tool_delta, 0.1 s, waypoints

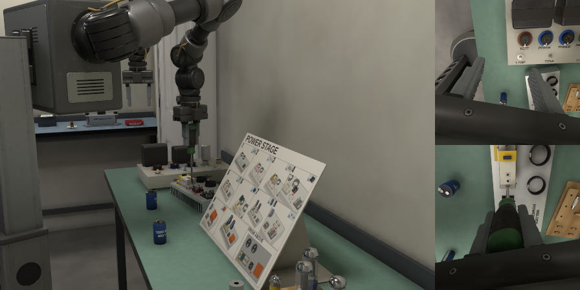R -90 287 1512, 0 100 0, 75 0 66, 29. L -294 179 1730, 0 100 0, 100 0 8, 60. Base. Camera 490, 0 19 98, 100 1 0

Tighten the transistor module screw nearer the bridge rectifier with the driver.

R500499500500500439471 L500500500500499499500 B500500500
